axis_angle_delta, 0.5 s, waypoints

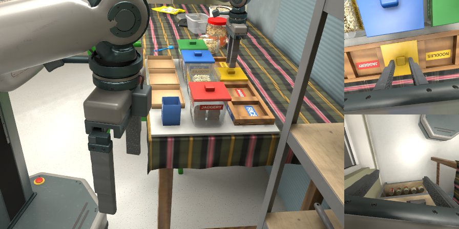R 548 -442 245, 0 0 -100, 0 100 0, 128. L 725 448 98, 0 -1 -100, -27 96 0, 40. Base. Camera 682 -825 607, -12 84 -52, 98 17 4

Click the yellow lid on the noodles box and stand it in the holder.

right position: -0.1 0.0 0.0
left position: 0.5 -0.2 -3.3; rotation: 0.99 0.05 -0.11 0.4
base: 0.0 0.0 0.0
